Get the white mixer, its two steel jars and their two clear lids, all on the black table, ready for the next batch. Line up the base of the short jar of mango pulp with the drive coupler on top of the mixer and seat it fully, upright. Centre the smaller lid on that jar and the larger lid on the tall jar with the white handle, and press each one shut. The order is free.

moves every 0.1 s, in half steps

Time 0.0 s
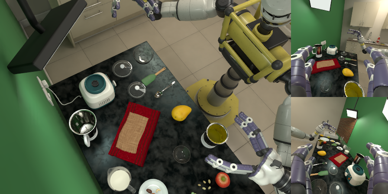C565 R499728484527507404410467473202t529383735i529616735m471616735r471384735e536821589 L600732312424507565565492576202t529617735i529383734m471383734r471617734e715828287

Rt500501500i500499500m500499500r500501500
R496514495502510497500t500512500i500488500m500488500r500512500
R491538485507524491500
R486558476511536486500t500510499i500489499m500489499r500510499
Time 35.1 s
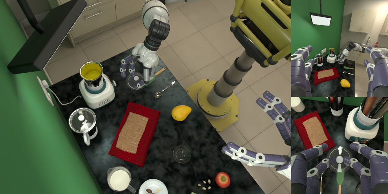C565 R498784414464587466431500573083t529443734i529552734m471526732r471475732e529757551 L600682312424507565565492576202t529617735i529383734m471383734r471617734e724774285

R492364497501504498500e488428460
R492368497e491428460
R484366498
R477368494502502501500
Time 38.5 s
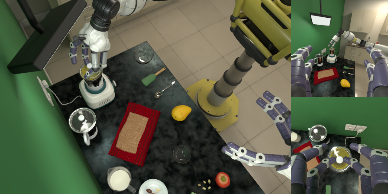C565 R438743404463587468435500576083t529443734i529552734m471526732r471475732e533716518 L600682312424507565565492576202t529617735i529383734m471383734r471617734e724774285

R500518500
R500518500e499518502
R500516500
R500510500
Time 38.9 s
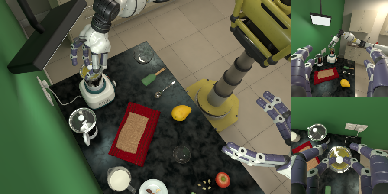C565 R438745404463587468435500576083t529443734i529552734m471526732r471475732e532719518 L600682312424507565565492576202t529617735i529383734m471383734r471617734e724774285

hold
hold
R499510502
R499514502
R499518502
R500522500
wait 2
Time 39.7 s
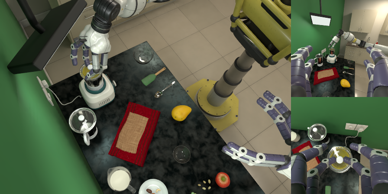C565 R438745404463587468435500576083t529443734i529552734m471526732r471475731e532719518 L600682312424507565565492576202t529617735i529383734m471383734r471617734e724774285

R497514500
R497508500
R497502500
R499498502
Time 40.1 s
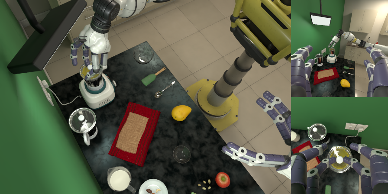C565 R438745404464588468435500576083t529443734i529552734m471526732r471475732e532718518 L600682312424507565565492576202t529617735i529383734m471383734r471617734e724774285

R499494502
hold
R500492500
R500494500
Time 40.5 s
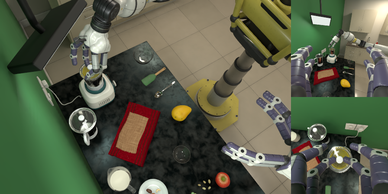C565 R438745404463587468435500576083t529443734i529552734m471526732r471475732e532718518 L600682312424507565565492576202t529617735i529383734m471383734r471617734e724774285

hold
hold
Rm500506499r500494499
Rm500505499r500495499
Rm500505499r500495499
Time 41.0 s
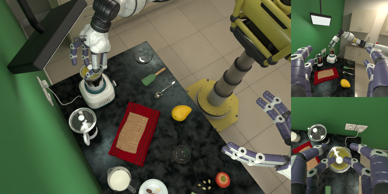C565 R438744404463587468435500576083t529443734i529552734m471529731r471471731e532718518 L600682312424507565565492576202t529617735i529383734m471383734r471617734e724774285

Rm500508500r500493500
Rm500511502r500489502
Rm500512503r500488503
Rm500510503r500489503
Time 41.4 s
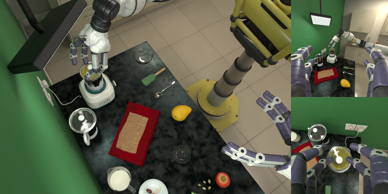C565 R438744404463587468435500576083t529443734i529552734m471540733r471460733e532718518 L600682312424507565565492576202t529617735i529383734m471383734r471617734e724774285

Rm500507502
Rr500496501
hold
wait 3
R499498502
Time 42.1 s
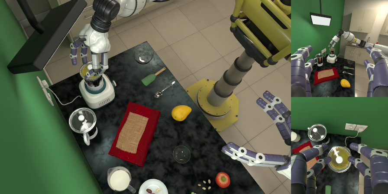C565 R438744404463587468435500576083t529443734i529552734m471547735r471454735e532718518 L600682312424507565565492576202t529617735i529383734m471383734r471617734e724774285

hold
hold
hold
R500488500
R503470502
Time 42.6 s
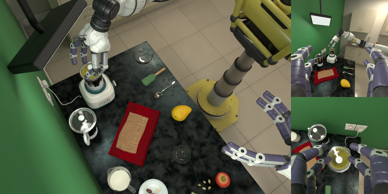C565 R438744404463587468435500576083t529443734i529552734m471547735r471454735e532717518 L600682312424507565565492576202t529617735i529383734m471383734r471617734e724774285

R514440508
R531426519
R559430541501502498500
R584454561504506495500e481512564
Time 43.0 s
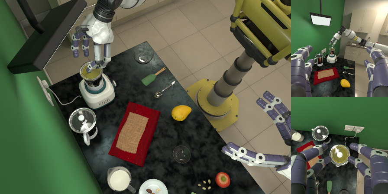C565 R444730408463587468435500576083t529443734i529552734m471547735r471454735e531712523 L600682312424507565565492576202t529617735i529383734m471383734r471617734e724774285

R594474571505506494500
R594482568505506491500
R586484562506506489500
R577486555507504488500e494474546
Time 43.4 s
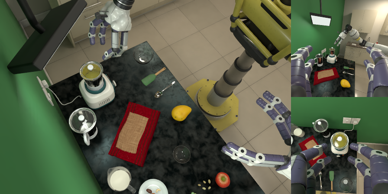C565 R463725422461587471440500580083t529443734i529552734m471547735r471454735e527718539 L600682312424507565565492576202t529617735i529383734m471383734r471617734e724774285

R564490545507502488500e498452549
R552490538506502489500e500442548
R533494523e502460527
R513498510503500492500
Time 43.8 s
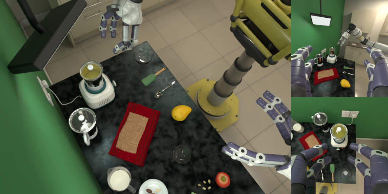C565 R474722430462589474442499581083t529443734i529552734m471547735r471454735e527710550 L600682312424507565565492576202t529617735i529383734m471383734r471617734e724774285

hold
hold
hold
hold
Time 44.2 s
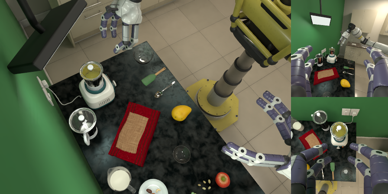C565 R475723430465590475442500581083t529443734i529552734m471547735r471454735e527709549 L600682312424507565565492576202t529617735i529383734m471383734r471617734e724774285

hold
hold
R500500500
hold
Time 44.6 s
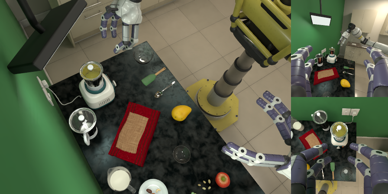C565 R475723430465591475441500581083t529443734i529552734m471547735r471454735e527709549 L600682312424507565565492576202t529617735i529383734m471383734r471617734e724774285

hold
hold
hold
hold
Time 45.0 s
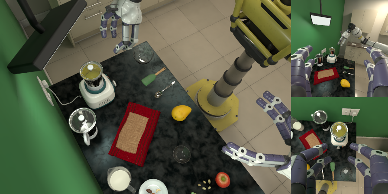C565 R475723430465591475441500581083t529443734i529552734m471547735r471454735e527709549 L600682312424507565565492576202t529617735i529383734m471383734r471617734e724774285

hold
hold
hold
hold
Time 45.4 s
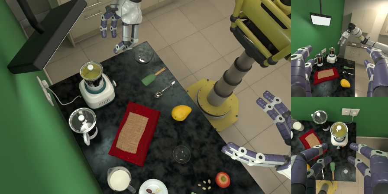C565 R475723430465591475441500581083t529443734i529552734m471547735r471454735e527709549 L600682312424507565565492576202t529617735i529383734m471383734r471617734e724774285

done
